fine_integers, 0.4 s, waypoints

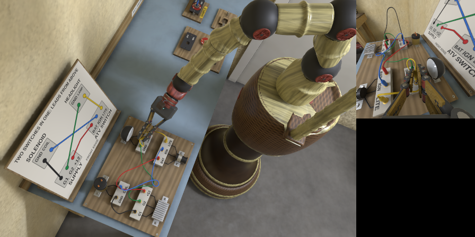R 505 398 974, 19 79 -58, 98 -22 2, 9. Base. Camera 368 780 2127, 3 -41 -91, -90 -40 15
50467,39762,97352,-18531,-15028,-9776,867,0,0,0

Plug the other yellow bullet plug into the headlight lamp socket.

50408,39199,96773,-18535,-15029,-9790,0,7,0,0
